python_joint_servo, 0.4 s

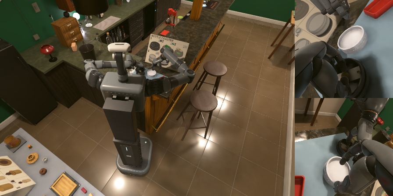R joints 54 66 -49 100 112 -71 -56, 552 -172 92, 0 2 -100, -7 100 2, 24, tips 17 19 123, 26 75 125, 6 44 75, -13 40 66. L joints 60 50 -74 109 56 -44 24, 554 -15 26, 2 -3 -100, -57 82 -4, 4, tips 17 -29 107, 25 -55 110, 6 -44 75, -13 -40 67. Torso joints 861. Base. Camera -642 -263 1131, 61 9 -78, 14 -99 0
right.servo_j([0.935, 1.144, -0.850, 1.738, 1.961, -1.242, -0.981])
right.gripper.move(0.024)
right.move_thumb(0.017, 0.019, 0.123)
right.move_index(0.026, 0.075, 0.125)
right.move_middle(0.006, 0.044, 0.075)
right.move_ring(-0.013, 0.040, 0.066)
left.servo_j([1.049, 0.866, -1.293, 1.911, 0.985, -0.761, 0.418])
left.gripper.move(0.004)
left.move_thumb(0.017, -0.029, 0.107)
left.move_index(0.025, -0.055, 0.110)
left.move_middle(0.006, -0.044, 0.075)
left.move_ring(-0.013, -0.040, 0.067)
torso.move(0.861)
base.move(0.000, 0.000, 0.000)

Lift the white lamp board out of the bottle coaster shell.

right.gripper.move(0.018)
right.move_thumb(0.017, 0.022, 0.123)
right.move_index(0.026, 0.069, 0.125)
right.move_middle(0.006, 0.043, 0.075)
left.servo_j([1.053, 0.873, -1.288, 1.919, 0.992, -0.766, 0.419])
left.gripper.move(0.000)
left.move_thumb(0.018, -0.035, 0.106)
left.move_index(0.025, -0.052, 0.107)
left.move_middle(0.006, -0.044, 0.070)
left.move_ring(-0.013, -0.040, 0.062)
